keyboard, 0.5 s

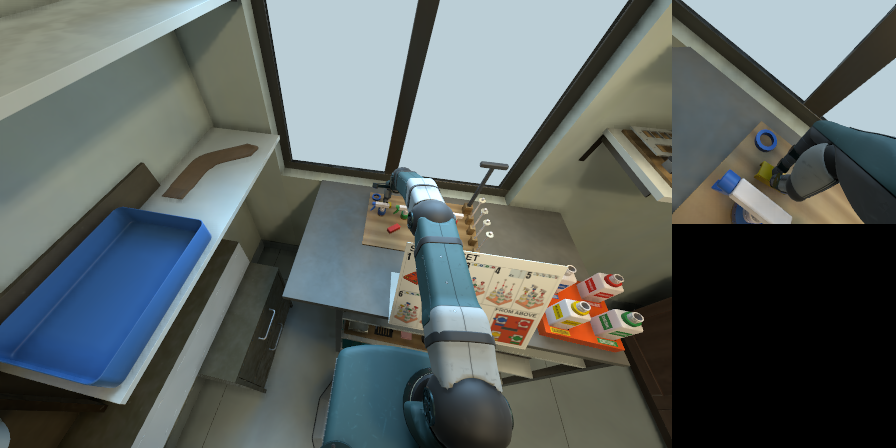R 220 816 761, -11 99 -11, 21 13 97, 0, tips 14 38 124, 18 49 125, 7 44 72. Base. Camera 855, 0 79 61, 100 0 0

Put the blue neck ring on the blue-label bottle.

> d55 s8 e4 index 1 0 0 middle 0 0 -4
